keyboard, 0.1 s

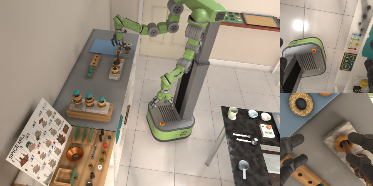R -108 1175 1787, 0 100 -1, 72 -1 -69, 62, tips 18 -39 140, 18 39 140, -18 39 139, -18 -39 140. L 247 1248 1166, 0 100 0, -100 0 -2, 126, tips 18 74 147, 18 -74 147, -18 -74 147, -18 74 147. Base. Camera 1311, 5 70 72, 100 -7 0

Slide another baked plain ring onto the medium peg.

R> d1 f11 w20 e1 x1
